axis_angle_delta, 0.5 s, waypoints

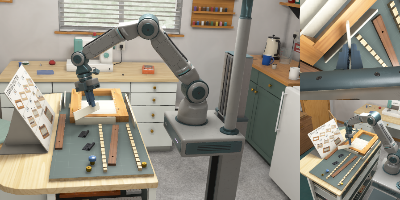R 550 -47 111, -23 21 -95, -75 58 31, 4. Base. Camera 624 1550 708, -21 -92 -33, -98 20 6

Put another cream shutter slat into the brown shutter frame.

position: -5.1 -18.3 -0.1; rotation: 0.36 0.26 -0.90 34.5; gripper: 0.0
base: 0.0 0.0 0.0
